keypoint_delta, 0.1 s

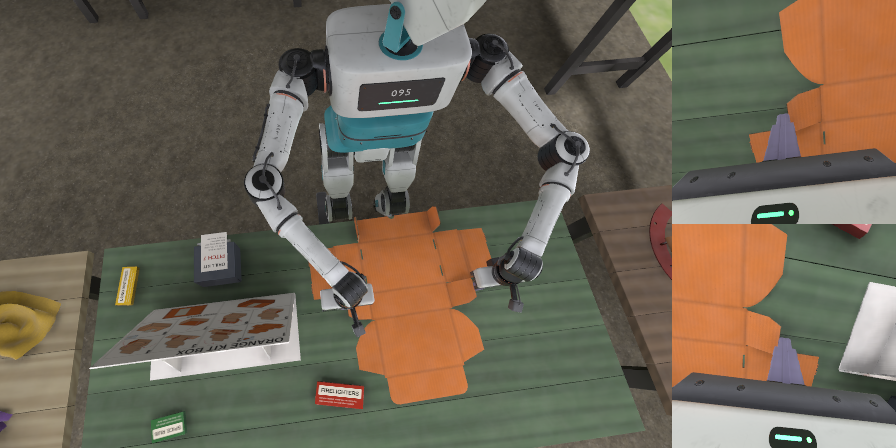R 36 1007 130, -2 100 0, -99 -2 -13, 0. L 434 1008 186, 1 100 0, -99 1 -15, 0. Base. Camera 1053, 1 94 35, 100 -1 0

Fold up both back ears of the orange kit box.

R490527499503500500503500500 L512527502496500501496500500 B500500500
